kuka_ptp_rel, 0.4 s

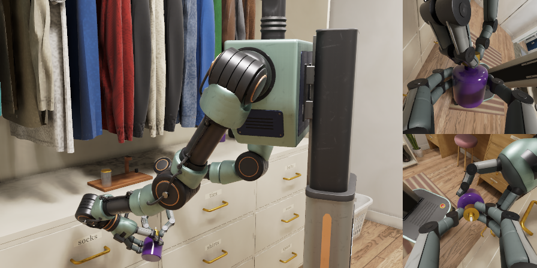R joints 9 -8 77 40 -99 -24, 422 -17 734, -22 73 -65, 90 40 14, 18, tips 0 -18 145, 12 16 146, -12 19 147. L joints 26 -8 47 33 -105 4, 417 21 707, -52 -57 -64, -84 20 51, 53, tips 0 35 145, 12 -35 147, -12 -35 146. Torso joints 695. Base. Camera -173 1046 1298, 37 -91 -20, -92 -38 0

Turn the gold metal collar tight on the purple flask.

R: PTP_REL {A1 0.22, A2 -0.10, A3 -0.30, A4 0.24, A5 -0.23, A6 46.97}
R: GRIP(3.6)
R: SET_index({index_x 0.0, index_y 1.1, index_z 0.7})
R: SET_middle({middle_x 0.0, middle_y 1.5, middle_z 0.5})
L: PTP_REL {A1 0.10, A2 0.00, A3 -0.08, A4 0.02, A5 -0.01, A6 0.02}
L: GRIP(38.1)
